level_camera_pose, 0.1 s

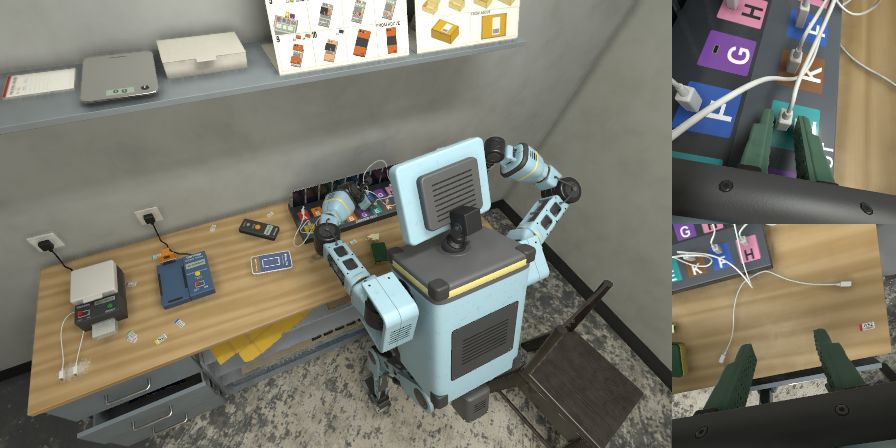R 580 929 981, -12 96 24, 92 1 40, 56. L 252 1176 1050, 66 70 28, 41 -2 -91, 20. Base. Camera 2036, 5 78 62, 100 -6 0
R645732495488596524592501540056 L563794512566570528541498409020 B500500500

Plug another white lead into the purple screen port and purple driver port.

L562790512566570528541498409025
